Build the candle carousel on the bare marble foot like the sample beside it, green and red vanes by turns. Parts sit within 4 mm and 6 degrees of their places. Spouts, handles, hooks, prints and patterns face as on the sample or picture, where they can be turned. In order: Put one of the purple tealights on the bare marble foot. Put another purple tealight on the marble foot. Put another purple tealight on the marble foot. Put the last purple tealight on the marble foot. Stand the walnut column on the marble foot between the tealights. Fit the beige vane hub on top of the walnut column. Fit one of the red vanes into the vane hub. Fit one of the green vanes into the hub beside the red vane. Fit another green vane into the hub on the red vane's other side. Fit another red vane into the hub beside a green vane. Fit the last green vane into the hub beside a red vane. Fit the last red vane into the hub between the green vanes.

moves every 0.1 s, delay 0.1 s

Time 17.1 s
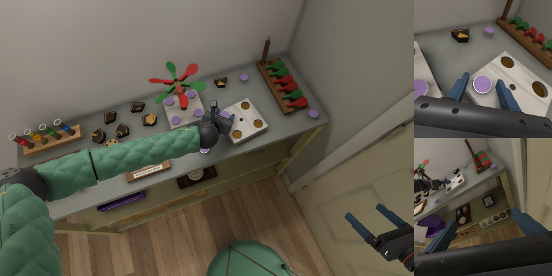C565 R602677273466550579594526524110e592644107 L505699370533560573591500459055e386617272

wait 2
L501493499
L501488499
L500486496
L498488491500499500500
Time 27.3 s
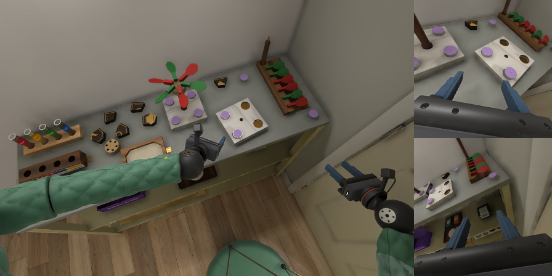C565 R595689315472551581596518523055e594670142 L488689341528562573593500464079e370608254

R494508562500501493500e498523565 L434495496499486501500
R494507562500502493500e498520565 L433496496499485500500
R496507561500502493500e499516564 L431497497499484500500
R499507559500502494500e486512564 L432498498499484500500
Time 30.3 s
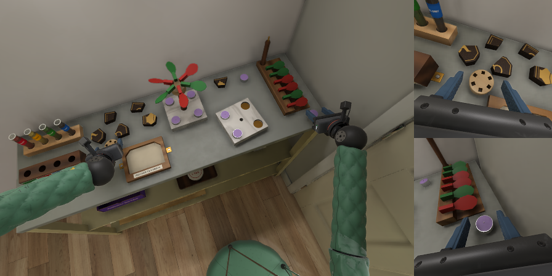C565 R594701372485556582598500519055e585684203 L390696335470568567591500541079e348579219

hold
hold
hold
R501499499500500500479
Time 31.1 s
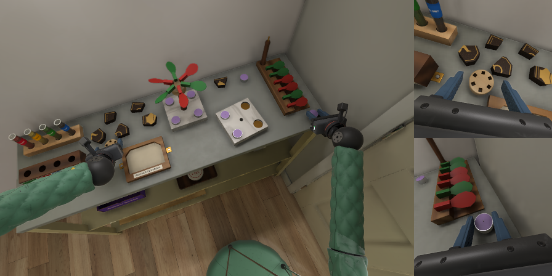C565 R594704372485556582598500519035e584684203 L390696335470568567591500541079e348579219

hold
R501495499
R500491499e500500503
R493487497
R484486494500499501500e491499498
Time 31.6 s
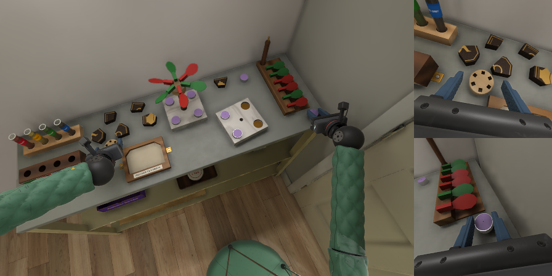C565 R594702372485556582598500518035e585684203 L390696335470568567591500541079e348579219

R469481490500498501500e494500494
R458476487500496500500e497500492
R448476486500493500500e499500493
R441481486500490500500e501500495
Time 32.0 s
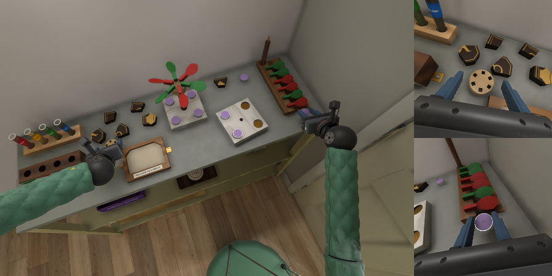C565 R579694368481556581597500522035e583684200 L390696335470568567591500541079e348579219

R436488487500485500500e497500499
R435496489500481501500e496499504
R437503491500479501500e497500508
R444508491500481500500e505501511
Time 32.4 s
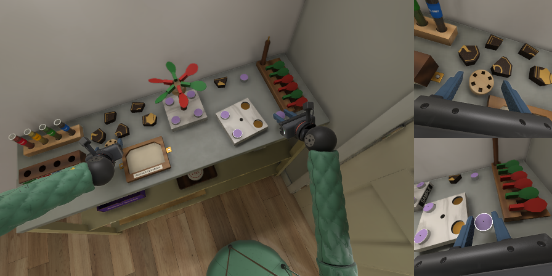C565 R552690363464556575590500543035e582684198 L390696335470568567591500541079e348580219

R458510493500485501500e509502511
R471509495501489501500
R487506497
R497501498500498500500
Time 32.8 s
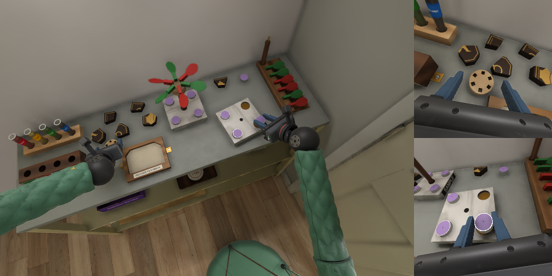C565 R536694360450555567580500560035e585684200 L390696335470568567591500541079e348580219

hold
hold
R501502500
R501505500
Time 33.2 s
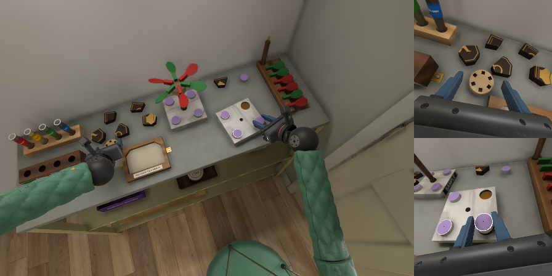C565 R536695360450556566580500560035e585684201 L390696335470568567591500541079e348579219

R501507499
R501507499
R501506499
R501504499
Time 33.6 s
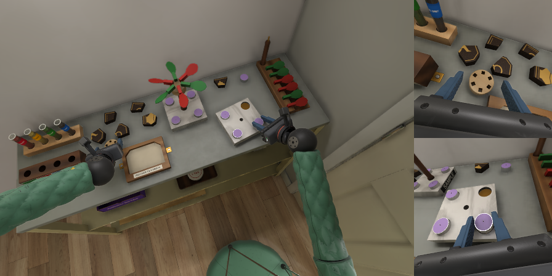C565 R536698360450556566580500560035e586684200 L390696335470568567591500541079e348580219

R501502499
hold
hold
R501500499500500500520
hold
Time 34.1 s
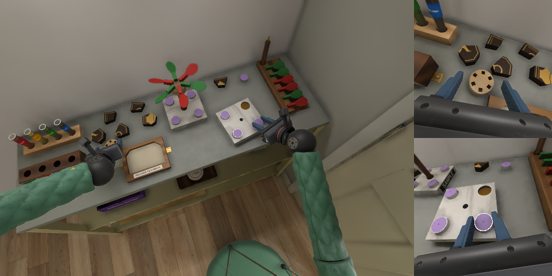C565 R536699360450556566580500560035e586684200 L390696335470568567591500541079e348580219

hold
hold
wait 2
R500493499
R500488500
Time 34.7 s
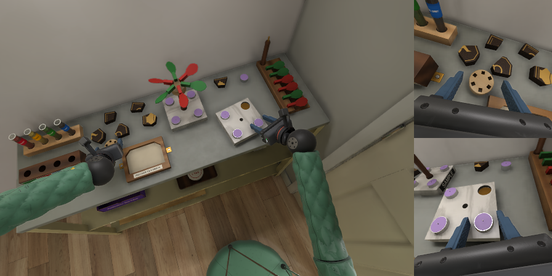C565 R536699360450556566580500560055e586684200 L390696335470568567591500541079e348580219

R499486503e497499509
R498486507e496499513
R496485516501501501500e492499522
R494483527
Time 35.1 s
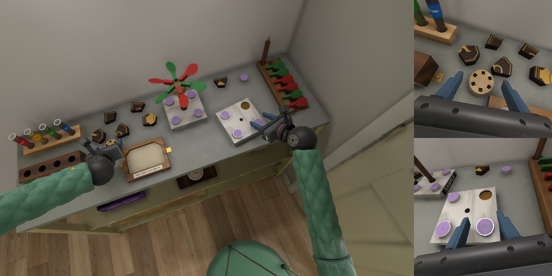C565 R535695361450556566580500560055e585684202 L390696335470568567591500541079e348579219

R494487540501501501500
R493490551501501501500e499495555
R494498555501501501500e505493558
R497503557502501500500e501490558
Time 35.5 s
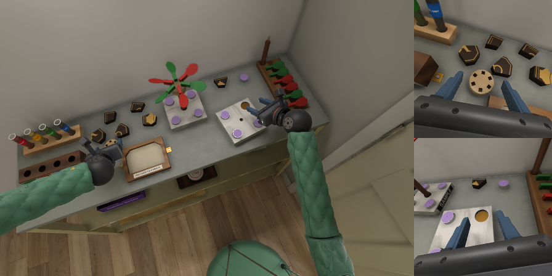C565 R531690377450554568581501559055e582683218 L390696335470568567591500541079e348580219

R497507557502501501500e496488556
R497509554501501501500e495486555
R497509550501502500500e495484552
R498508545
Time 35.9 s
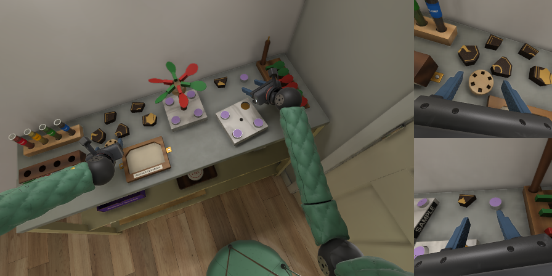C565 R529693402450552569581500558055e582679240 L390696335470568567591500541079e348579219

R498507535501501500500
R499505524
R500502511
hold
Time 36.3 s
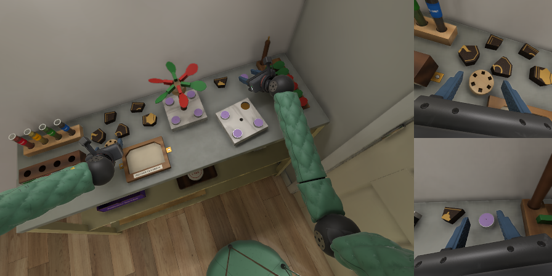C565 R527697417451552570582500557055e580674254 L390696335470568567591500541079e348579219

hold
hold
R498504503
R496511507500500501500
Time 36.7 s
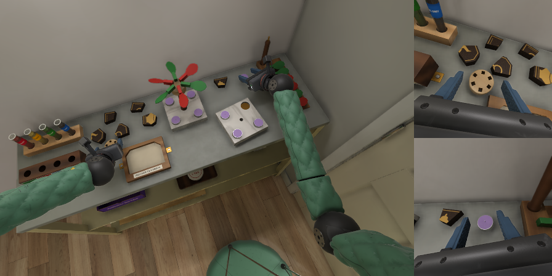C565 R527697418451552571582500557055e580673255 L390696335470568567591500541079e348579219

R496515506
R499515503
R500508500
R501502499
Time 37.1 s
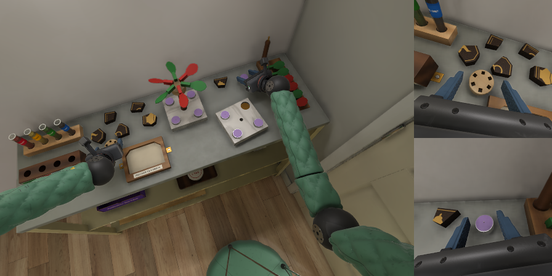C565 R525703421451551570582500557055e580672258 L390696335470568567591500541079e348579219

hold
hold
hold
hold
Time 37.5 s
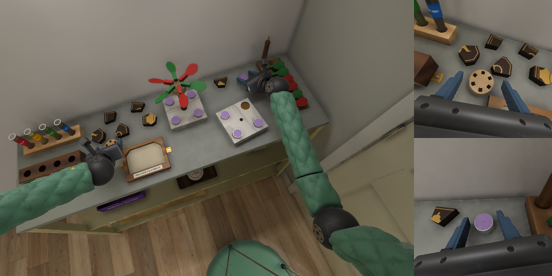C565 R525704421451551571582500557055e580672258 L390696335470568567591500541079e348579219

R501498499500500500479
hold
hold
hold
hold
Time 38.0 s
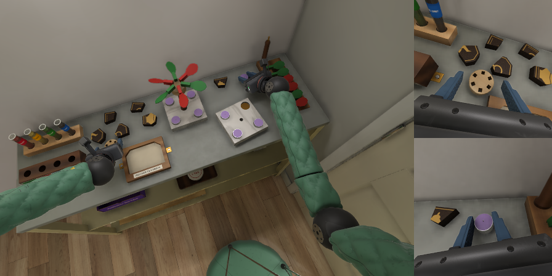C565 R525704421451551570582500557036e580672258 L390696335470568567591500541079e348579219

hold
R501494498e501498506
R501490497
R501486492500498500500
R500484485500496500500
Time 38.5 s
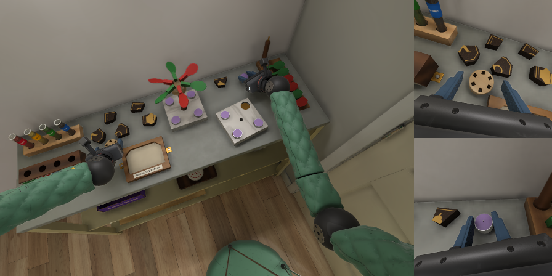C565 R525702420451551571582500557035e580672258 L390696335470568567591500541079e348579219

R500479474501494500500
R499475462501491500500e516509482
R498478449500488500500e523512475
R497485442500486500500e525512471
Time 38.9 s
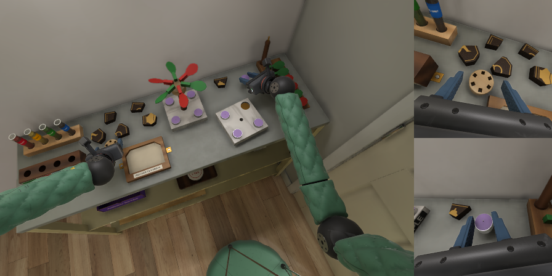C565 R525694411446551566577500563035e584676251 L390696335470568567591500541079e348579219

R496497442500487501500e524511469
R497503449500489501500
R498508461500491500500
R500509474500494500500
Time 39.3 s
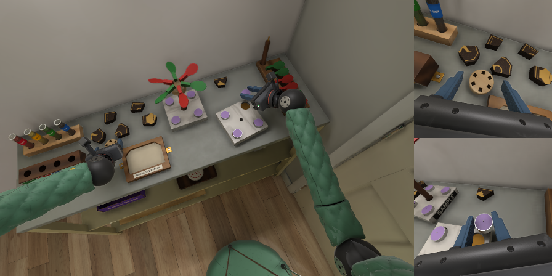C565 R524692388435551556565500576035e595681236 L390696335470568567591500541079e348579219

R500506488
hold
R501498499500499500500
hold
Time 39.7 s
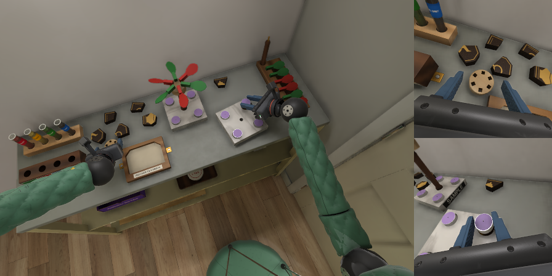C565 R524695381432551553561500579035e598682232 L390696335470568567591500541079e348579219

hold
hold
hold
R501502499
R501505499
